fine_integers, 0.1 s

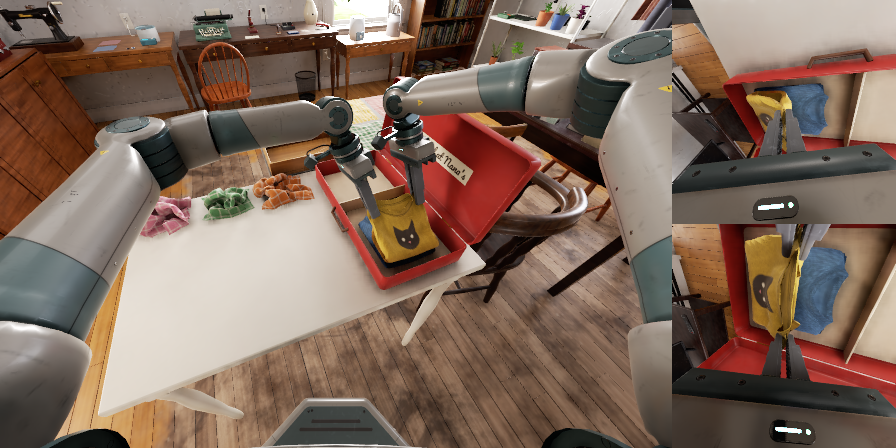R 648 -225 117, -23 -30 -93, 90 31 -32, 8. L 597 -98 117, -18 -41 -90, 90 30 -31, 7. Base. Head 0 48. Camera 136 -1 587, 67 0 -75, 0 -100 0
64753,-22506,11742,-17350,-25292,5929,823,59729,-9820,11699,16813,24593,-6828,730,0,0,0,-7,8378

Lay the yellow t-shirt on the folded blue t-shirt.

66122,-21899,9799,-17187,-25097,6655,403,61090,-9123,9763,16714,24566,-7578,516,1,-2,-5,-9,8379
